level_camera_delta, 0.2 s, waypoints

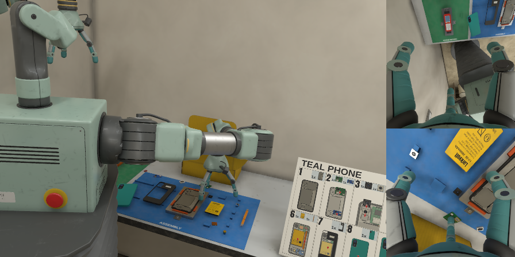R 131 642 1114, 4 99 -13, -98 6 21, 142, tips 0 -80 147, 69 40 146, -70 41 146. L -398 171 1110, 0 100 0, 100 0 7, 142, tips 0 82 147, 71 -41 147, -71 -41 147. Base. Camera 666, 2 33 94, 100 -7 0

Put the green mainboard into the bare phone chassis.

R509501491500500500500t500500500i500500500m501498501 L500500500 B500500500
